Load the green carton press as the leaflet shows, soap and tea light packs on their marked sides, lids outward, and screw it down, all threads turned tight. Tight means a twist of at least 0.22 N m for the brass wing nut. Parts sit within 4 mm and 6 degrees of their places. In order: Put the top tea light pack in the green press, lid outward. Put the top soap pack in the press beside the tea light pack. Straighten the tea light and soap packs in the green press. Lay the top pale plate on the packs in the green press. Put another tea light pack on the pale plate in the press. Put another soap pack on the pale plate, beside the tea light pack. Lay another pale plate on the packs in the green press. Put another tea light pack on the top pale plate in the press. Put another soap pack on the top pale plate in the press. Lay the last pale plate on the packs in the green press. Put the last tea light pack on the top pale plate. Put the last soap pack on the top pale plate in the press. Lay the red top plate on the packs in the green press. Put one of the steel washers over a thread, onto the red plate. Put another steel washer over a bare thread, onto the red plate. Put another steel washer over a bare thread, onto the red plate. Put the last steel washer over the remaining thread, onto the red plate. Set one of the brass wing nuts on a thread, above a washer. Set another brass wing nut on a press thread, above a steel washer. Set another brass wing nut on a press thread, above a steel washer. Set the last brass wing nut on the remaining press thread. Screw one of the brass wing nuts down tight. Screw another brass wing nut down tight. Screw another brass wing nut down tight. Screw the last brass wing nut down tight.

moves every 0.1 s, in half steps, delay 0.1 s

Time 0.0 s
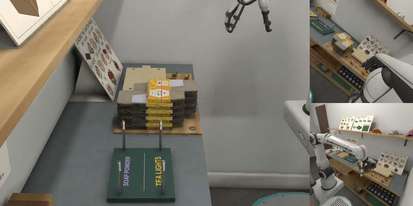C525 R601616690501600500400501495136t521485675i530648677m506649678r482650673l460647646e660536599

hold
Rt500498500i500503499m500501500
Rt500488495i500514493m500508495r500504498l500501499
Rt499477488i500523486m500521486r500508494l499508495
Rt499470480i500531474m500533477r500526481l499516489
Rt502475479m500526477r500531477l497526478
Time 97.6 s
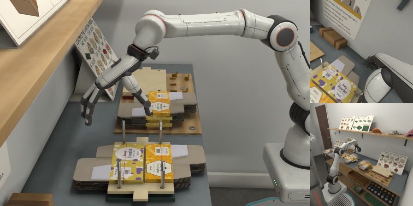C525 R474647549510599491401509486136t522467666i530665666m505664667r483665663l461659637e601589585

R515500608500504502500t498492495i500508493m500509493r500509493
R515500610502504501500t500496497l499506494
R517498607502504501500r499504497
R516500605
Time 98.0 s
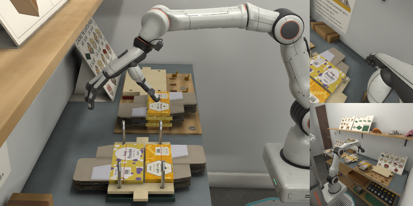C525 R476648569509599491401508488136t521459661i530673660m505673661r483674656l459668629e606586590

R515500608502504501500
R515500608
R515500608502504501500
R515500608502504501500
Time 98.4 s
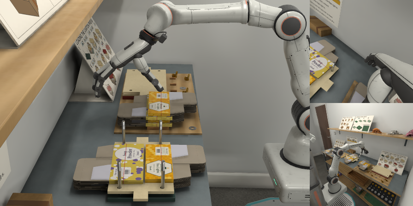C525 R480648596507599492401506491136t521459661i530673659m505673661r482674655l459670627e611584597

R515500608502504501500
R514498606502504501500
R516498605504504501500
R516500603502504501500
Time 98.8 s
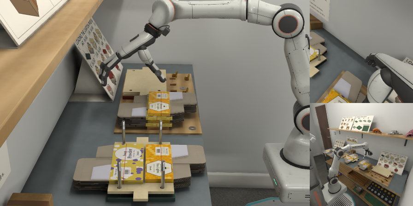C525 R483648619505600493400505493136t521459661i530673659m505673661r482674655l459670627e612584602

R514500606502504501500
R514500606502504501500
R516500603502504501500
R516500603502504501500
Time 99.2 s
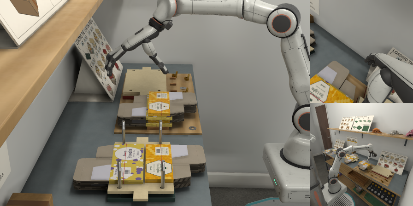C525 R486649643504600493400504496136t521459661i530673659m505673661r482674655l459670627e610586609

R514500604502504501500
R514500604502504501500
R516504605502504501500
R515512601
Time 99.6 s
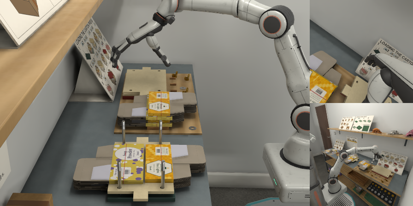C525 R488649664503600494400503498136t521459661i530673659m505673661r482674655l459670627e607589615

R514528597502502501500
R513546592502504501500
R512564580
R510572564502502501500
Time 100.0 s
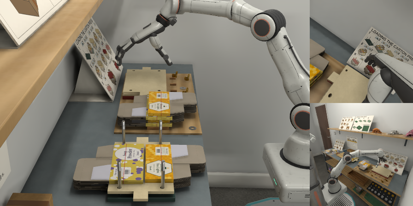C525 R491659687502600494400502500136t521459661i530673659m505673661r482674655l459670627e602596628

R508562548
R506544532
R503520514
hold
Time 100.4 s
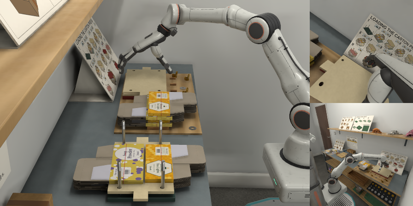C525 R492670694502600495400502501136t521459661i530673659m505673661r482674655l459670627e600599632

hold
hold
hold
hold
R501496496
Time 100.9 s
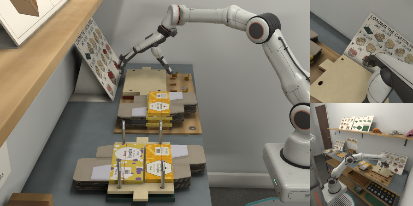C525 R492670695501600495400501501136t521459661i530673659m505673661r482674655l459670627e600599632

hold
R503498495
hold
hold
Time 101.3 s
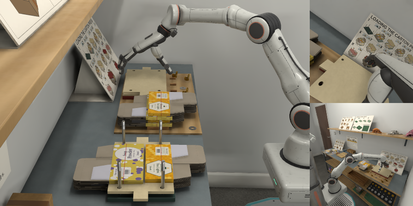C525 R492670694501600495400501501136t521459661i530673659m505673661r482674655l459670627e600599631

hold
R502512501500500502500
R503528505
R503534505500502502500
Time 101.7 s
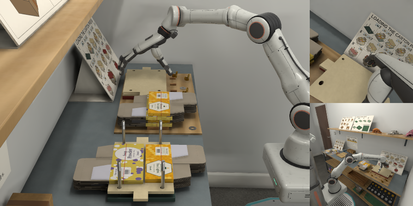C525 R492673695501600496400501501136t521459661i530673659m505673661r482674655l459670627e600599632

R502530501
R502524500500500502500
R501520498
R501512498
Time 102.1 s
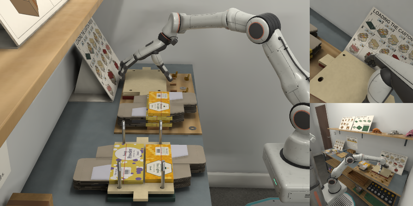C525 R492679695500600496400500501136t521459661i530673659m505673661r482674655l459670627e600599632

hold
hold
Rt500504502i500497503m500497503r500497503l500498502
Rt500510505i500492507m500492507r500491507l501493507
Rt500513507i500488510m500488510r500487510l501490509
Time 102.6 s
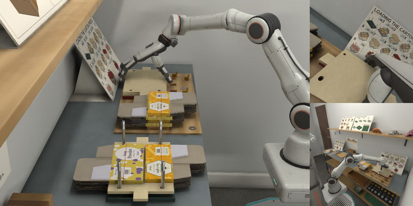C525 R492680695500600496400500501136t521462662i530670663m505670664r482671659l459667630e600599632

Rt500506504i500490507m500487509r500488509l501489509
Rt500505502i500496500m500498498r500499500l500497503
Rt500515507i500493501m500498497r501498500
Rt501526510i499490502m500497497
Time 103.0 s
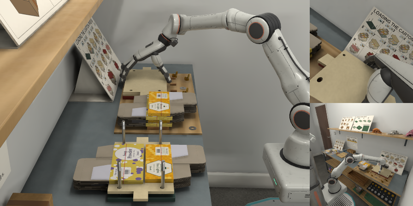C525 R492679695500600496400500501136t521464664i530667665m505667666r482667662l460660637e600599632

Ri499488505m500494501r500496501
Rt500527509i499483508m500489505r500495502l501496503
hold
Rm501489504r501496501
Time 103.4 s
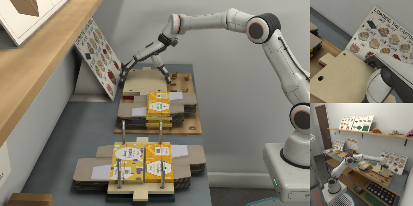C525 R492679695500600496400500501136t522466664i530667666m505667667r482667662l460657639e600599632

Rm501490503r501496501
hold
Rt499525509i500484506r500497501
Rt499522508i500485506m500491503
Rt498520507i500486505
Rt498519506m500492502r500497501
R500502498t498518506i500487505
R500500498t498516506m501492502
hold
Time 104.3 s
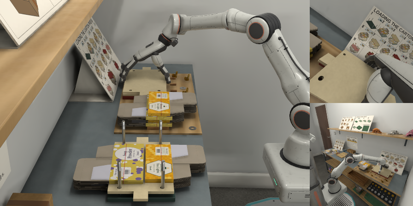C525 R492679695500600496400500501136t522467665i530668665m506668667r482668661l461656640e600599632

R501498498t498515506
R501496498
R501494498
Rt498515505i500487505
R502492500
R502490500
R502488500t498514505
R501488498
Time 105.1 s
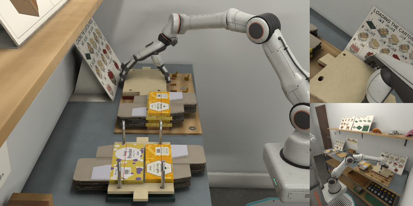C525 R492679695500600496400500501136t522467665i530668665m506668667r482668661l461656640e600599632

R501488498
R501488498
R502490500
hold
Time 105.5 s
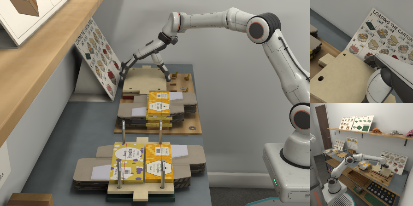C525 R492677695500600496400500501136t522467665i530668665m506668667r482668661l461656640e601599632

hold
hold
R501472498
R501448498
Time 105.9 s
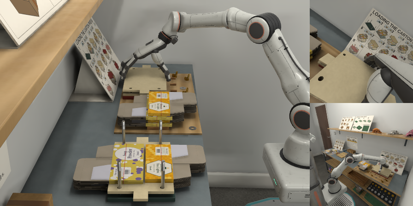C525 R492675695500600495400500501136t522467665i530668665m506668667r482668661l461656640e601599632

R501430498
R501428498
R501422496
R502424485
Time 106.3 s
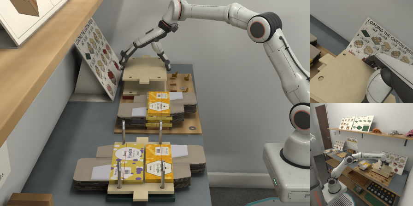C525 R492660695500600496400500501136t522467665i530668665m506668667r482668661l461656640e601598631

R503438456
R502454425
R502476402
R501490390
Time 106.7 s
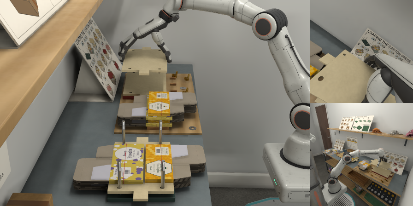C525 R492650681499600496400500502136t522467665i530668665m506668667r482668661l461656640e606591622

R502496386
R503496390500498500500
R502496388
R502496388
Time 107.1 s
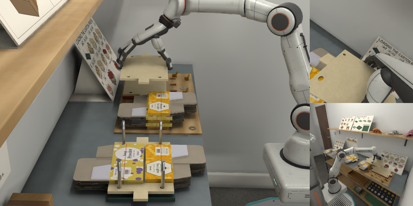C525 R492651656499600496400499501136t522467665i530668665m506668667r482668661l461656640e615584610

R502496388
R502496388
R503496390498498500500
R502496388
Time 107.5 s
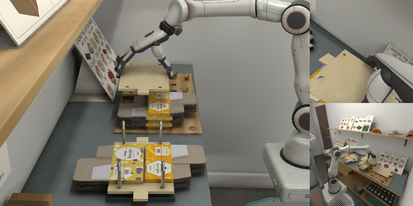C525 R492651634499600497400499501136t522467665i530668665m506668667r482668661l461656640e621582603

R502496392
R502496392
R502496388
R502496388
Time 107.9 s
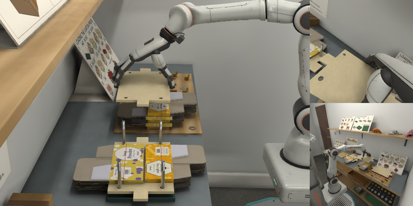C525 R492650607499600497400499501136t522467665i530668665m506668667r482668661l461656640e628580596

R501496390498498499500
R502496392
R501496390
R502494392
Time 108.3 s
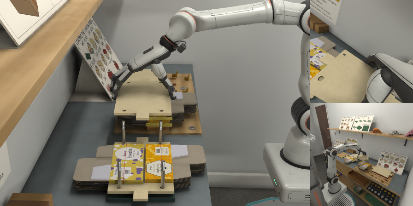C525 R492650582500600496400500500136t522467665i530668665m506668667r482668661l461656640e629579593

R502496392
R503496392
R503498390498498500500
R503498396
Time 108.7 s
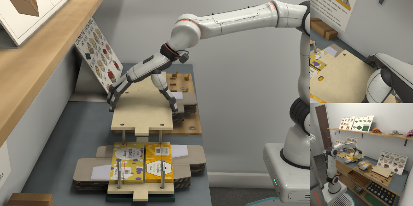C525 R492650558500600497400500500136t522467665i530668665m506668667r482668661l461656640e626580589

R502498401t497513505m500492502r500495502
R502500411
R502500435
R503500456
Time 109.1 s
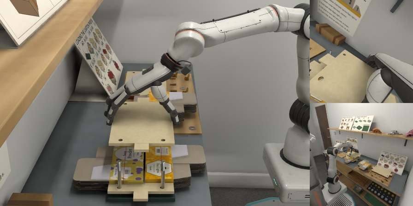C525 R492651538500600497400500500136t521467665i530668665m506668667r482668661l461656640e622581585

R501498481
R501498496
hold
hold
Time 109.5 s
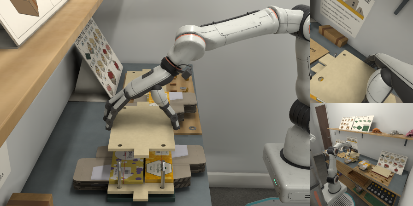C525 R492651535500600496400500499136t521467665i530668665m506668667r482668661l461656640e621581584

R503496503
hold
R503496505
Rt499513504
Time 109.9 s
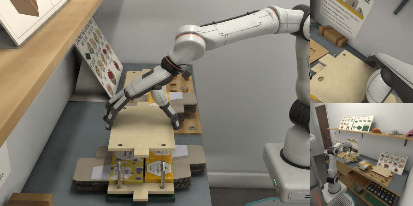C525 R492651535500600496400500499136t521467665i530668665m506668667r482668661l461656640e621581584

R503496505
hold
hold
hold
R500498484
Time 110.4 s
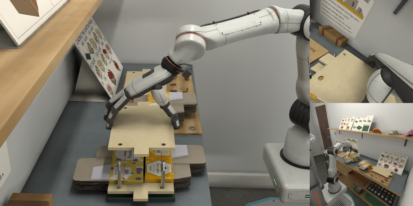C525 R492651536500600496400500499136t522467665i530668665m506668666r482668661l461656640e622581585

R501502463
R501506454500498502500
R500506461
R502508475
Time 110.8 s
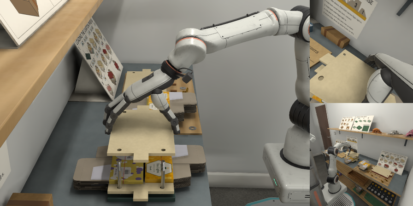C525 R492653528499600496400499499136t522468665i530668665m506668666r482668661l461656640e619582582

R502512491t496512505i500486506
R502512500
R503512503
R503516503
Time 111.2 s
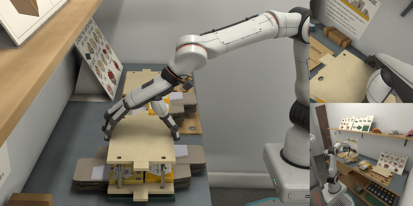C525 R492656526499600496400499498136t520467665i530668665m506668666r482668661l461656640e618583581

R502522501
R502536501
R500546502
R503550503
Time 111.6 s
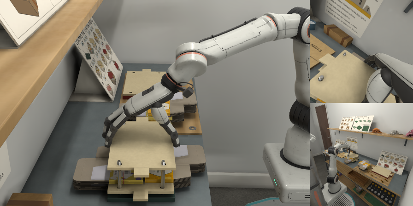C525 R492664526499600496400499498136t520467665i530668665m506668666r482668661l461656640e617583581

R503544503
R502530501t499513504
R502518501
R502506501
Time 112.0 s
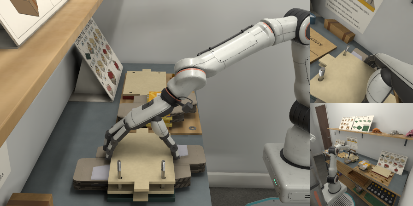C525 R492673526499600496400499498136t521467665i530668665m506668666r482668661l461656640e616583580

hold
hold
hold
R500500502t498506502i500493503m500496501r500497501
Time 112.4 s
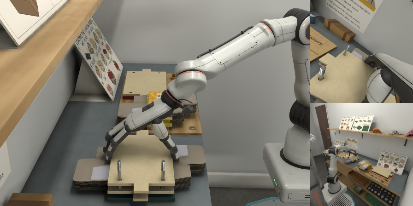C525 R492673526498600496400498498136t522467665i530668665m506668666r482668661l461656640e616583580

Rt500500501i500500501m500499500r500499500
Rt500499499i500501499m500501499r500501499l500501499
Rt500498499i500501499m500501499r500501499l500502498
R502500501t499497498i500502498m500502498r500503498l500503498
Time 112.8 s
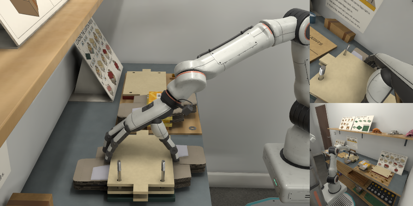C525 R492673526499600496400499498136t523467664i530670664m506670665r482669660l461657639e615584580

Rt500496498i500503497m500503497r500503497l500504497
Rt499495497i500504495m500505494r500504496l500509492
Rt499494497i500502497m500502497l500507494
Rt500495497
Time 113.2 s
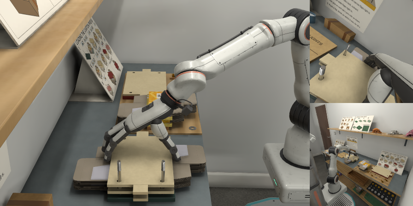C525 R492674526499600496400499498136t521462662i531673661m506673662r482672657l461661636e615584580

Rt501498499i499499500l499505495
R502482501
R502456501t500501501
R502426501l500501499
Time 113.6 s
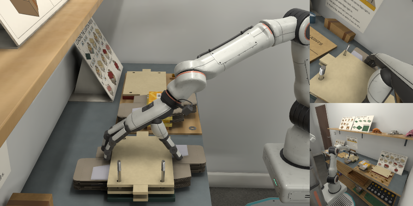C525 R492673526499600496400499498136t521458660i530673660m506674660r482674656l459669629e616583580

R503404503
R503406503
R500426502
R500454502
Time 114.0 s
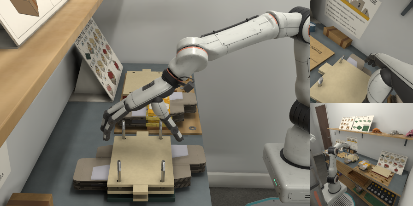C525 R492653526498600496400498499136t521459661i530673659m506674660r482674656l459670628e619582581

R500480502
hold
hold
hold
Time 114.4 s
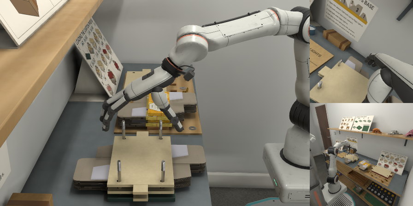C525 R492649526499600496400499499136t521459661i530673659m506674660r482674656l459670628e619582581

R508490523t500504501i500498502m500497502r500497503l501498502
R514484548498500500500t500510505i500492507m500492507r500491507l501493507
R519488576t500513507i500488510m500488510r500487510l501489510
R524496595496502501500t500509505i500488509m500488509r500487509l500488510
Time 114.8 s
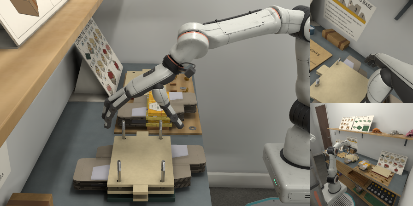C525 R493647531499600496400498498136t521463662i530670662m506670663r482671659l460667630e621581584

R526498603i500487508m500488508r500488508l500488509
R527496607498502500500t500502501i500488507m500489507r500490506l500490507
R526498603498502500500t500504503i500495503m500495503r500496503l500495503
R526500603t500508505i500496502m500496502r500497502l500497502
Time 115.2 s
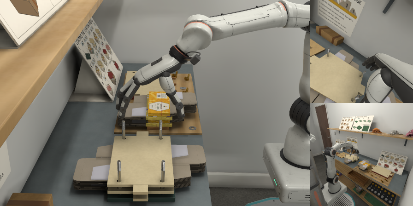C525 R499647555498600492400498500136t521473668i530652675m506653676r482653671l460650644e636579592

R525498605498500500500t500509506
R524498603t500502500i500496502m500497501
R527500605498502500500t501510501i500493503m500495501
R526500603t501504502i500501500m500501500
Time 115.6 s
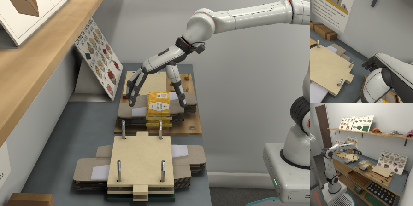C525 R504647575497599490400497499136t521481674i529650676m506650677r482651672l460648645e642579593

R525500605500502500500t500512504i500498500m500499500
R524504603500500498500t500519505i500494501m500497500
R525520597500500498500t500497499i500503499m500501500
R521536590500502500500
